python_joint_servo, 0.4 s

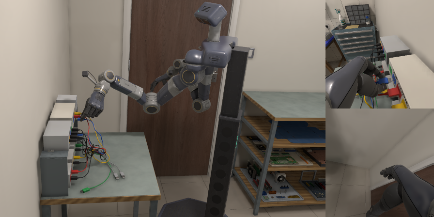R joints 27 5 -3 128 14 -98 -17, 390 -279 133, 0 0 -100, 100 0 0, 96, tips 15 -12 123, 21 106 124, 4 106 125, -13 107 122, -28 104 102. L joints -8 50 42 84 -73 -81 86, 512 519 220, 42 37 -83, 57 -82 -8, 4, tips 14 -33 125, 17 -59 126, 7 -45 63, -10 -43 56, -22 -42 51. Torso joints 661. Base. Camera -224 1760 834, 26 -90 -36, -95 -30 8
right.servo_j([0.469, 0.088, -0.059, 2.238, 0.252, -1.714, -0.293])
right.gripper.move(0.096)
right.move_thumb(0.015, -0.012, 0.123)
right.move_index(0.021, 0.106, 0.124)
right.move_middle(0.004, 0.106, 0.125)
right.move_ring(-0.013, 0.107, 0.122)
right.move_little(-0.028, 0.104, 0.102)
left.servo_j([-0.145, 0.867, 0.741, 1.459, -1.271, -1.416, 1.508])
left.gripper.move(0.004)
left.move_thumb(0.014, -0.033, 0.125)
left.move_index(0.017, -0.059, 0.126)
left.move_middle(0.007, -0.045, 0.063)
left.move_ring(-0.010, -0.043, 0.056)
left.move_little(-0.022, -0.042, 0.051)
torso.move(0.661)
base.move(0.000, 0.000, 0.000)

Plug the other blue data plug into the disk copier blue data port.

left.servo_j([-0.144, 0.868, 0.740, 1.456, -1.270, -1.414, 1.510])
left.gripper.move(0.000)
left.move_thumb(0.016, -0.045, 0.121)
left.move_index(0.018, -0.047, 0.122)
left.move_middle(0.007, -0.045, 0.062)
left.move_ring(-0.010, -0.042, 0.056)
